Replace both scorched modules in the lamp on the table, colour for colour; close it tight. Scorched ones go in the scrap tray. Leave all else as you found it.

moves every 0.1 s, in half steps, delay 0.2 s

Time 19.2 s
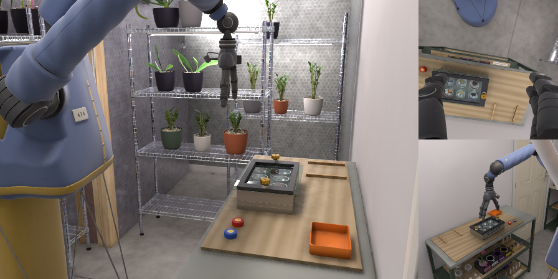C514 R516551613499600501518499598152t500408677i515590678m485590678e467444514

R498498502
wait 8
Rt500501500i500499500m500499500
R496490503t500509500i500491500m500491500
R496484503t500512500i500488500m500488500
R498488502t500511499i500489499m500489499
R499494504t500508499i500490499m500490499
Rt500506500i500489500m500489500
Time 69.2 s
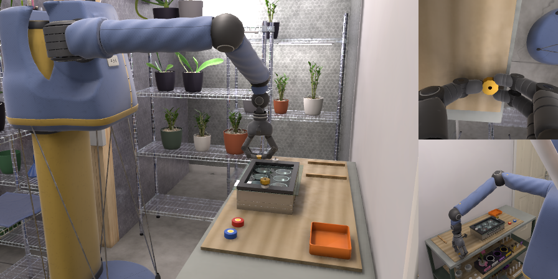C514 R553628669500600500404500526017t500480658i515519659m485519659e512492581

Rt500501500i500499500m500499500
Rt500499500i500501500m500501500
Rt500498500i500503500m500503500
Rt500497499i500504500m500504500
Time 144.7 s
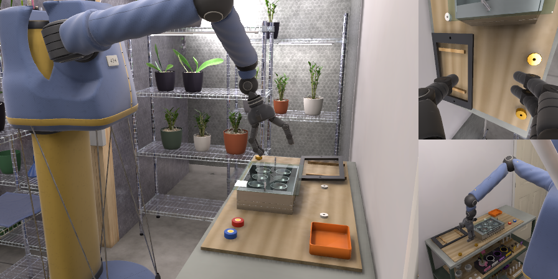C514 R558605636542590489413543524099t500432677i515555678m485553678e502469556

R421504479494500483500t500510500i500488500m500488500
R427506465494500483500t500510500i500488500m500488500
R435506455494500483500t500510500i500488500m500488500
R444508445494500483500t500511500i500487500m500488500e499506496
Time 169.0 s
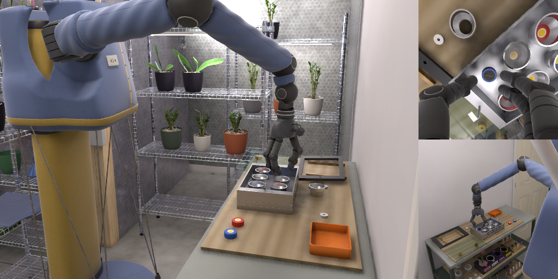C514 R564612586500600500413500451040t500468677i515531678m485531678e487476527

R498520502
R498512502
hold
R498506502t500499500
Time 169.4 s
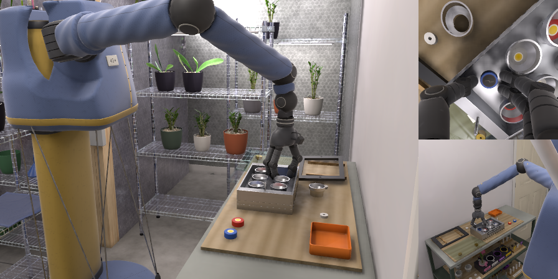C514 R564617586500600500413500451038t500470676i515530678m485530678e488478527

Rt500498500e506502509
Ri500499500
Rt500498501m500499501
Rt500502501i500496501m500496501
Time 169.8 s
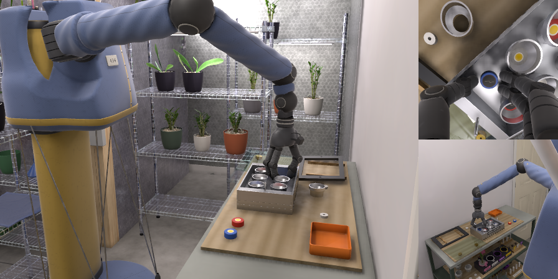C514 R564617586500600500413500451038t500469676i515530678m485530678e488477528

R498504502t500511500i500489500m500489500
R498504502t500505500i500496500m500496500
Rt500505499i500497499m500496499
Rt500506498i500495499m500496499
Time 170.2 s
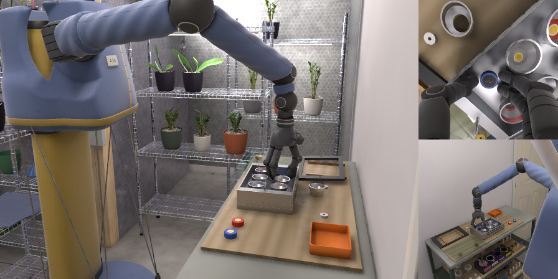C514 R564617586500600500413500451027t500475677i515524678m485524678e488477528

Rt500508497i500493498m500494498
hold
Rm500495499
R498498502t500507498
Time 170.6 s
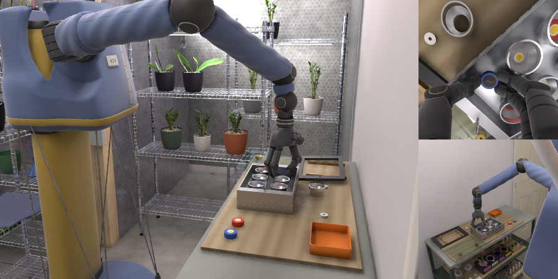C514 R564617586500600500413500451024t500476676i515523677m485523677e488477528

R498492502
R498488502
R497484503
R497480505
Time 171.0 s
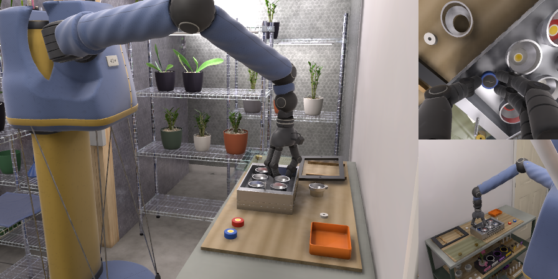C514 R564616586500600500413500451024t500476676i515523677m485522678e488477527

R499478504
R498484502
hold
hold
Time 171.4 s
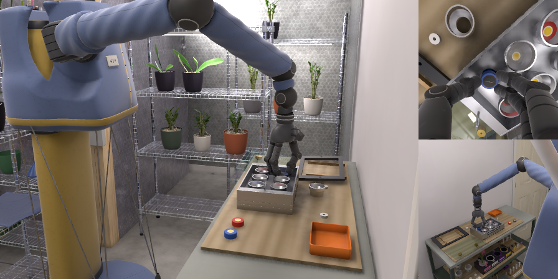C514 R564613586500600500413500451024t500476676i515523677m485522678e487475527

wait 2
R498480502
R498462502
R498448500
R499442496500498500500
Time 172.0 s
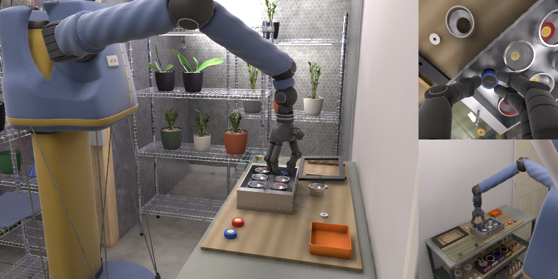C514 R564609586500600500413500451024t500476676i515523677m485522678e486472527

R503440479500492500500
R507446457498488502500
R510468436500488502500
R511492424500486500500e483496479
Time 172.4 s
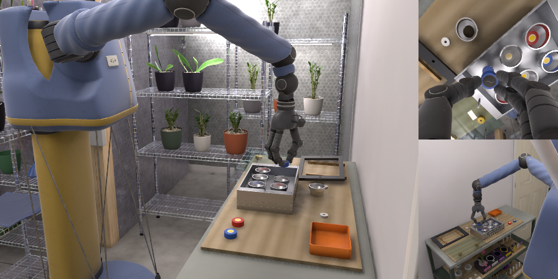C514 R565597581500600500416500446024t500476676i515523677m485522678e483465524

R514504417500486500500e485502481
R514506419500486500500e490510484
R513508421498484500500e486532472
R513506419498484498500e485536471
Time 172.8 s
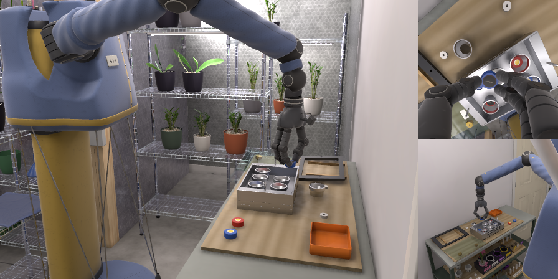C514 R568597565499600501421500439024t500476676i515523677m485522678e479465519

R513506419500484498500e489522480
R512506417500484500500
R513506421498484500500e495524489
R515508421498484498500e494540483
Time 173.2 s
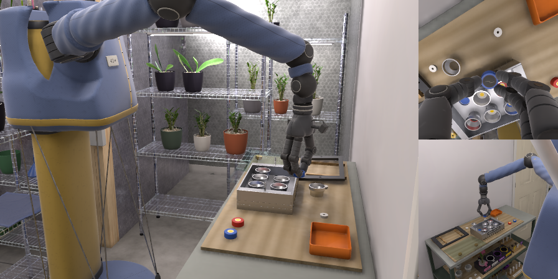C514 R571600546500600501429500429024t500476676i515523677m485522678e475469514

R513510419500484498500e497532488
R512510417500484500500
R513510421498486500500
R513514423498486498500e508542498
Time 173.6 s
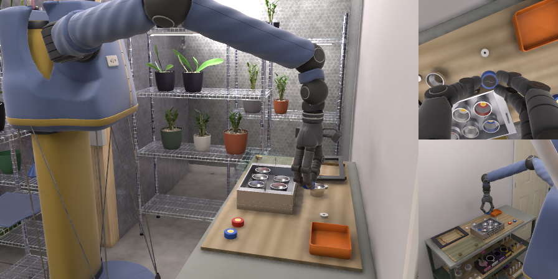C514 R575603525499600501440500420024t500476676i515523677m485522678e474474511

R513518423500484498500e510548500
R513522419500486498500e514538507
R513520421498486498500e520532516
R511522424498486498500
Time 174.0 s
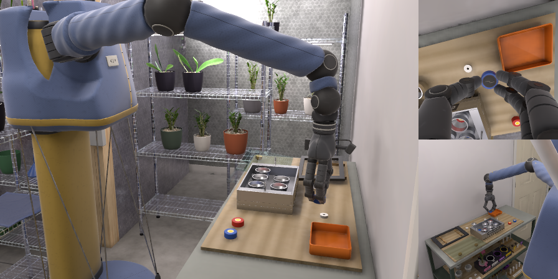C514 R578607510499600501448500414024t500476676i515523677m485522678e475480510

R513526429498488498500
R512530434498492498500
R506536456498496500500
R503538477
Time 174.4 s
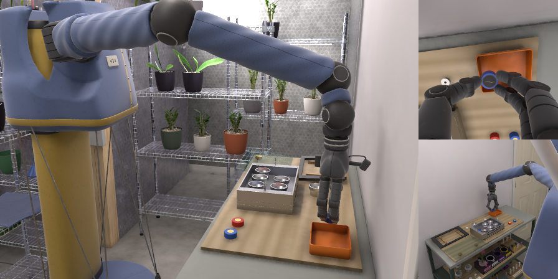C514 R581613492500600500457500410024t500476676i515523677m485522678e479487514

R498532492
R498522500
R497510503500500498500
hold
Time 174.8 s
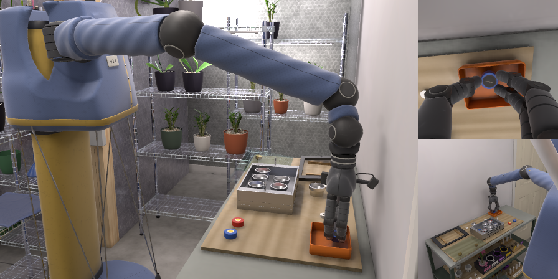C514 R582621487499600500458500409024t500476676i515523677m485522678e482494517

R497496503
hold
hold
hold
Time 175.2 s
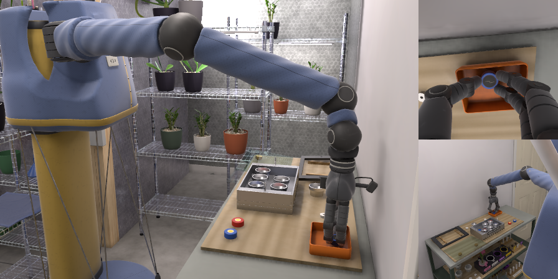C514 R582622487500600500458500409024t500476676i515523677m485522678e482494516

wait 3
Rt500503499i500497499m500497499
Rt500499500i500499500m500499500
Rt500499500i500502500m500502500
Rt500498500i500503500m500503500
Rt500497500i500504500m500505500
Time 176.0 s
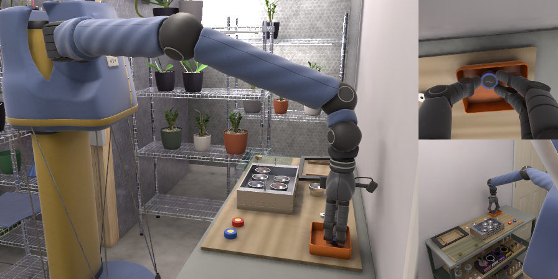C514 R582622487500600500458500409026t500475676i515524678m485523678e481494516

Rt500494500i500506500m500507500
hold
R497496503t500496500
hold
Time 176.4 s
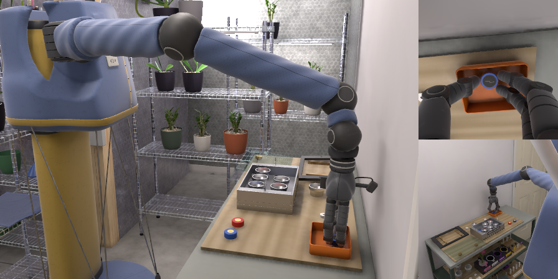C514 R582622487500600500458500409036t500470676i515529678m485529678e481494516

hold
R497486503
R497470503
R487452505
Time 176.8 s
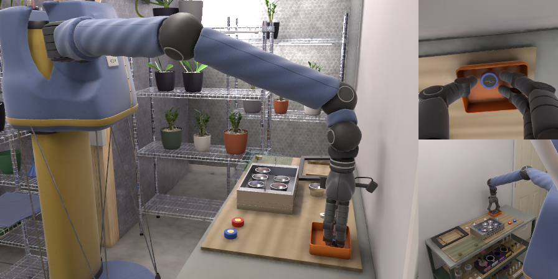C514 R582621487500600500458500409041t500467676i515531678m485531678e481493516

R469440509500502500500
R441448509500510500500
R411474516500520500500
R394494520500526500500
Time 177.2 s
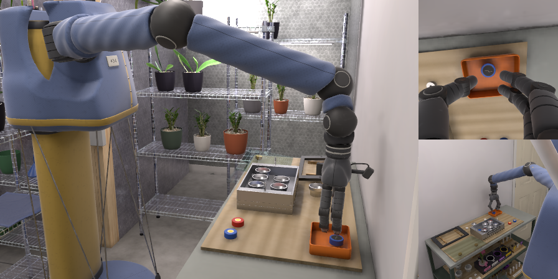C514 R576611488500600500455500411041t500467676i515531678m485531678e473484508

R392500520502530502500
R392500520502532502500
R392500522500532502500
R390502523500532502500e417506449
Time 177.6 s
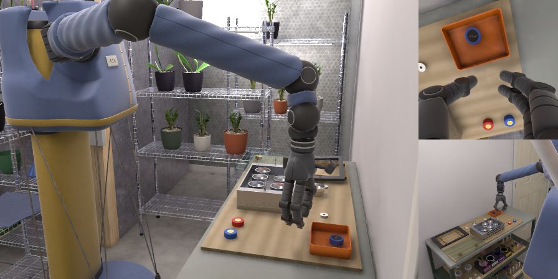C514 R550611493501600499434500425041t500467676i515531678m485531678e450481490

R388502523502532502500e416506453
R392500520502530502500
R395502517500528502500
R411502516500522502500
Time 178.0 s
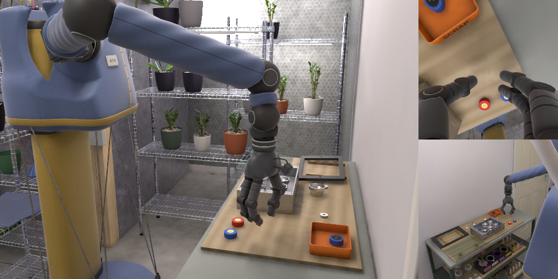C514 R529611497501600499420500440041t500467676i515531678m485531678e430481479

R434500515502516502500
R459498511502510502500
R483498506
hold
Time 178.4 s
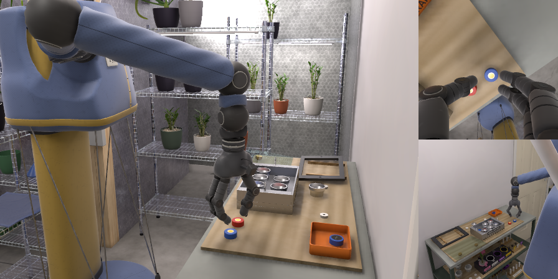C514 R514612500501600500413501451041t500467676i515531678m485531678e417484473

hold
hold
hold
R496514501
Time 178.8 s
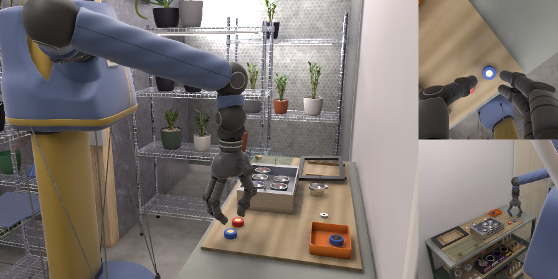C514 R514612499500600500413500451041t500467676i515531678m485531678e416484473

R498534500e513512503
R498540500e520512506
R498534502e513516503
R497530503
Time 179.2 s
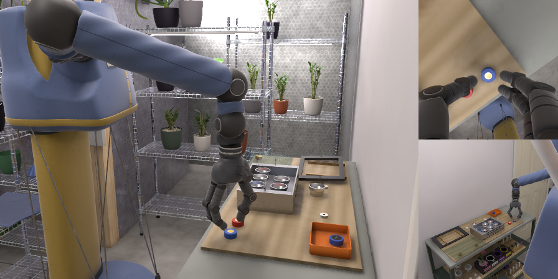C514 R513619499499600500413500451041t500467676i515531678m485531678e419485474

R498522502
R498510502
hold
R498496502
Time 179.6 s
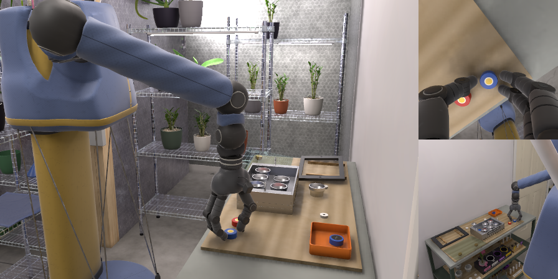C514 R513624499500600500413500451041t500467676i515531678m485531678e420488474

hold
Rt500503500i500497500m500497500
Rt500511500i500489500m500489500
Ri500489500m500489500
Rt500511500i500489500m500489500
Rt500503499i500498499m500499499
